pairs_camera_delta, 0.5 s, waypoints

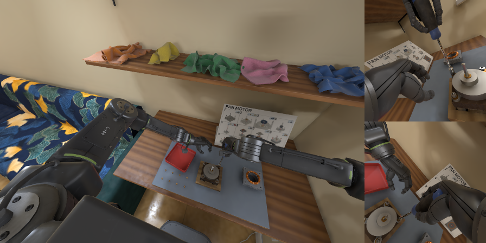R 204 141 573, -2 70 71, 8 -71 70, 21, tips 13 19 104, 20 53 105, 6 53 106, -9 36 47, -18 35 43. L 135 169 693, 39 76 53, -91 41 9, 26, tips 12 -20 104, 20 -59 106, 5 -58 105, -8 -34 55, -18 -33 50. Base. Camera 754, 0 -70 -71

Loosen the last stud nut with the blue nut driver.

R: position x=+1 y=+4 z=+0 rotation rx=-0.1 ry=+0.6 rz=-0.1 grip=-15 thumb thumb_x=+1 thumb_y=+12 thumb_z=-3 index index_x=-1 index_y=-5 index_z=-2 middle middle_x=-1 middle_y=-8 middle_z=-3 ring ring_x=+0 ring_y=-1 ring_z=+0 little little_x=+0 little_y=+0 little_z=+0 | L: position x=+0 y=+0 z=+0 grip=+1 thumb thumb_x=+0 thumb_y=+0 thumb_z=+0 index index_x=+0 index_y=+0 index_z=-1 middle middle_x=+0 middle_y=+0 middle_z=+0 ring ring_x=+0 ring_y=+0 ring_z=+0 little little_x=+0 little_y=+0 little_z=-1 | base forward=+0 left=+0 turn_left=+0.0
